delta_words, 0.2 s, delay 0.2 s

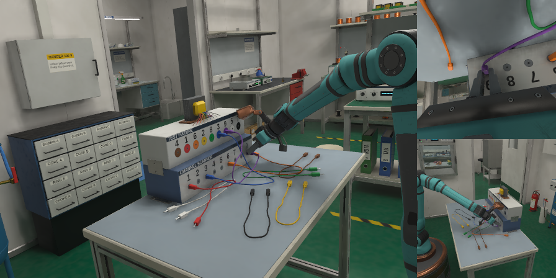R 143 422 1327, -59 68 43, -59 0 -81, 12. Camera 481, -2 26 97, 100 9 0

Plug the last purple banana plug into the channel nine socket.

R down 1 tipaway 1 tipleft 1 open 12
